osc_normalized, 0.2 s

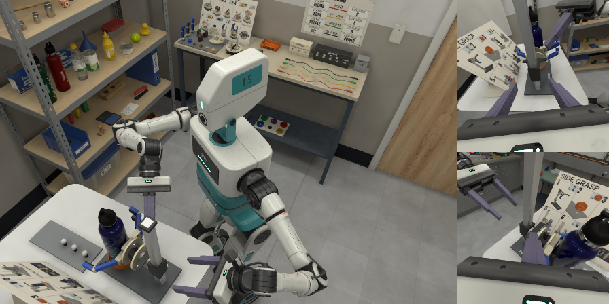R 443 189 195, 37 71 -60, 89 -46 0, 0. L 407 357 165, 55 -67 -50, -79 -61 -5, 85. Base. Camera 561 775 1134, -39 -58 -72, -85 52 4

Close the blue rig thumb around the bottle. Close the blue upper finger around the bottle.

[-0.089, -0.164, -0.036, -0.006, 0.006, -0.122, 1.00, 0.234, -0.011, 0.053, 0.040, 0.056, -0.120, 0.30, 0.000, 0.000, 0.000]
